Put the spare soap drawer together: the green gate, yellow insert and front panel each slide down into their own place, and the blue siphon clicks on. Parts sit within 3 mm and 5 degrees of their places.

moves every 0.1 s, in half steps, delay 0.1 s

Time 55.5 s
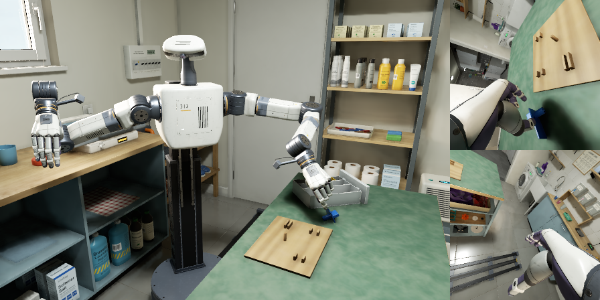C517 R365583503500600500535500406096t515488623i521606624m504606625r487607622l472604602e331590580 L585632519539592498496504600027t515482624i515424626m506456573r490460565l478461557e596573619

L535494502499500537500e507486525
L537496503499500537500e506490523
L535496502499500537500l501500501
L535496501499500537500
L534498500499500535500
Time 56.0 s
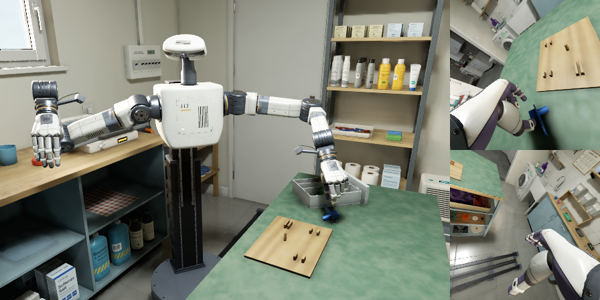C517 R365583503500600500535500406096t515488623i521606624m504606625r487607622l472604602e331589580 L593630520507600497495503600027t515483624i515424626m506457574r490460566l479461559e598570626

L535498501501500536500
L535496502501500538500
L535498502499500537500
L533498502499502537500
L531500501499502535500
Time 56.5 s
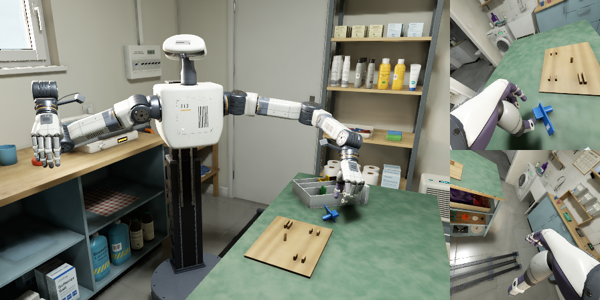C517 R366583503500600500535500406096t515488623i521606624m504606625r487607622l472604602e331589580 L602629520473596497494501600028t515483624i515424626m506457574r490460566l479461559e598573625

L534500500499500535500
L529502501500500534500
L521506500499500529500
L508516500499500523500
L492528500500500515500
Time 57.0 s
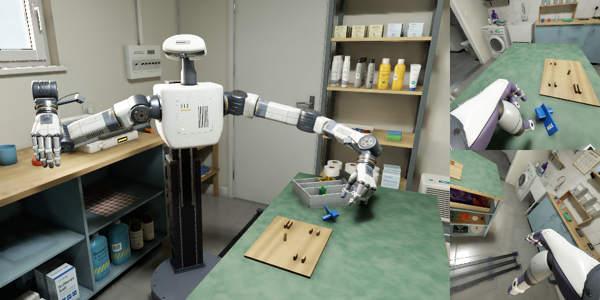C517 R366583503500600500535500406096t515488623i521606624m504606625r487607622l472604602e331589580 L607629520447585497494500600028t515483624i515424626m506457574r490460566l479461559e594579616

L485530500500500506500
L487522500
L492512500
hold
L498502499
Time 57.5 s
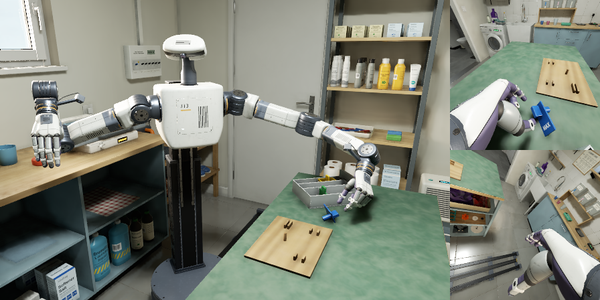C517 R366583503500600500535500406096t515488623i521606624m504606625r487607622l472604602e331589580 L605635520442581497494500600028t515483624i515424626m506457574r490460566l479461559e593583615

hold
hold
hold
L494512500499498502500
L485524500e501504511
L481528500499498502500
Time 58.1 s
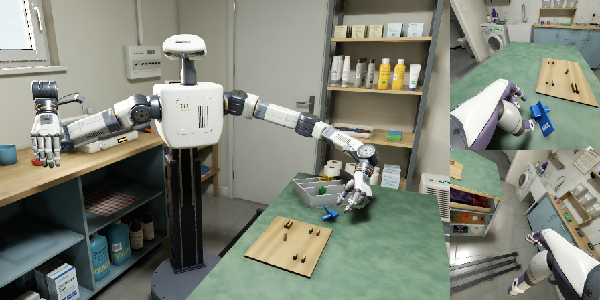C517 R365583503500600500535500406096t515488623i521606624m504606625r487607622l472604602e331589580 L604637520441581496494500600028t515483624i515424626m506457574r490460566l479461559e593584615

L484522499497498501500t500495500i500505500
L488518498
L492510500t500495500i500505500
Lt500496500i500505500
Lt500496500i500505500
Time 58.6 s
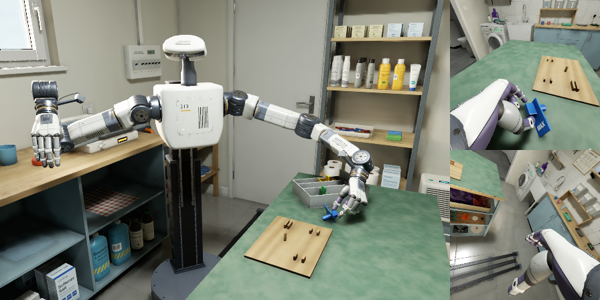C517 R366583503500600500535500406096t515488623i521606624m504606625r487607622l472604602e331590580 L600642520441580495493501600020t515478624i515429626m506457574r490460566l479461559e593586617

Lt500496500i500505500
Lt500496500i500506500
Lt500498499i500503499
Lt500494499i501507498m500500498r500500498l500500499
L500496500t500490498i501510497m500500497r500500497l500500497
L500476500m500500497
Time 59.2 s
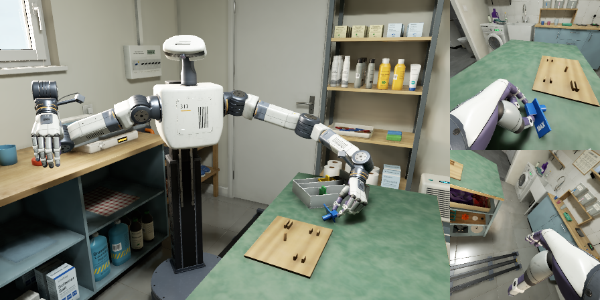C517 R366583503500600500535500406096t515488623i521606624m504606625r487607622l472604602e331590580 L600642520441580495493501600015t515475624i515434625m506456574r490460566l479461559e593586617

L500450500499502497500t501489498i501510498m500500497r500500497l501500497
L500430500494512492500m500500497r500500497
L498420499488522484500m500500497r500500497l501499498
L496414501484528476500m500500497r500500497l500500498
L494412506479534473500e509464511
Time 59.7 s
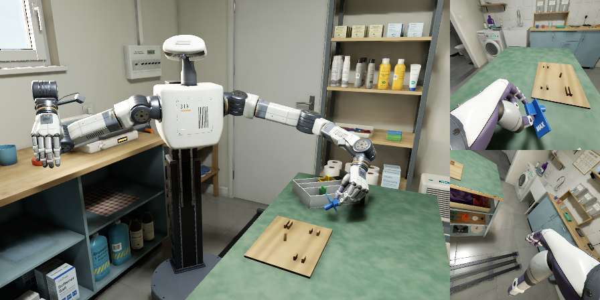C517 R365583503500600500535500406096t515488623i521606624m504606625r487607622l472604602e331590580 L600628520446584496501506600014t515474625i515434626m507456569r490460561l479460555e595580619

L486434525477538472500m500500497r500499497l500500498e512468529
L479462548476542470500
L474486563477542468500m500500497l500499498
L472494569477542468500m500499498r499499498
L471500573474542469500
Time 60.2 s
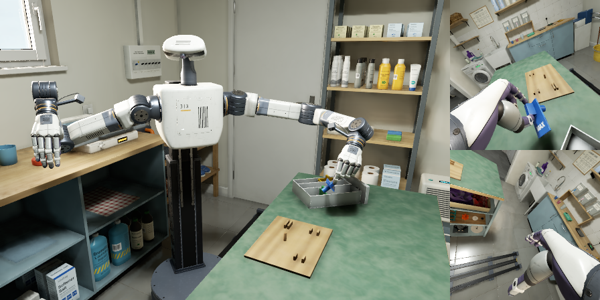C517 R365583503500600500535500406096t515488623i521606624m504606625r487607622l472604602e331590580 L597614528469595492539520590014t515474625i515434626m507456565r490459558l479460552e598574630

L471500573476542470500
L471500573476542470500r500498499l500499499
L469502572477542468500
L472502569476540470500
L474500569478538470500
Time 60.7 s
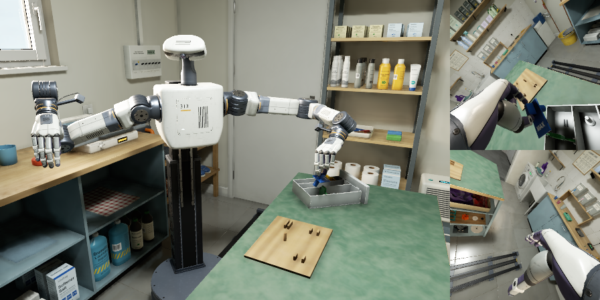C517 R365583503500600500535500406096t515488623i521606624m504606625r487607622l472604602e331590580 L590614547493597477576520562015t515474625i515434626m507455563r490457556l478458551e599570650

L476500564479536473500
L478502556482534476500
L481502548485528481500
L484504543487524481500
L487516536488520484500
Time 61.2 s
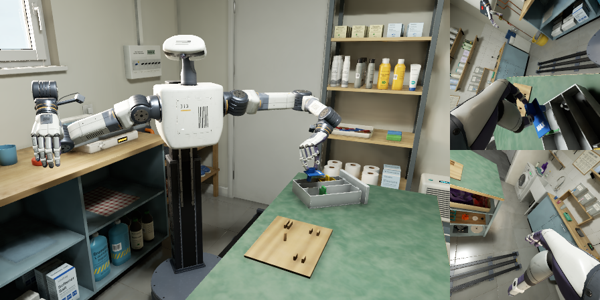C517 R365583503500600500535500406096t515488623i521606624m504606625r487607622l472604602e331590580 L584614563507591459594507532014t515474625i515434626m507455563r490457555l478458550e596563667

L489530528491516489500
L495540517494510494500
L500544506
L500534500500502500500
L500518500
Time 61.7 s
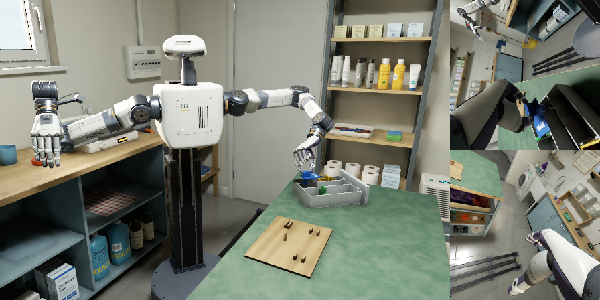C517 R365583503500600500535500406096t515488623i521606624m504606625r487607622l472604602e331590580 L582622569510587451598500520014t515474625i515434626m507455563r490457555l478458550e594560672

L500508500
hold
hold
hold
L500504500504500501500
L501506503504502501500
